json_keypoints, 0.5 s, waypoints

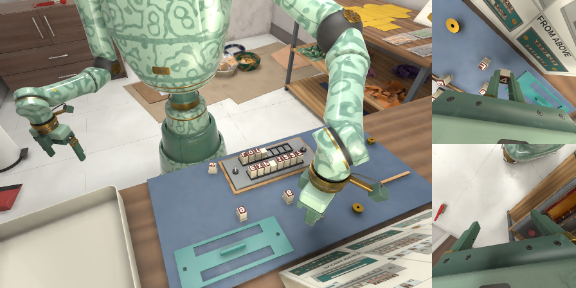R 366 -303 2, 0 0 -100, 0 100 0, 110. L 496 467 79, 0 0 -100, 87 -49 0, 19. Base. Camera 829 348 585, -70 -19 -69, -22 97 -5
{"right": {"points": [365.6, -303.1, 122.0, 365.5, -368.0, 2.0, 365.5, -238.0, 2.0]}, "left": {"points": [495.6, 466.9, 198.9, 512.8, 457.6, 78.9, 479.0, 476.7, 78.9]}, "base": [0.0, 0.0, 0.000]}

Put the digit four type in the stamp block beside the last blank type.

{"right": {"points": [365.4, -302.5, 121.8, 365.4, -367.6, 1.8, 365.4, -237.6, 1.8]}, "left": {"points": [414.7, 429.9, 212.8, 419.6, 414.9, 92.8, 410.1, 444.3, 92.7]}}
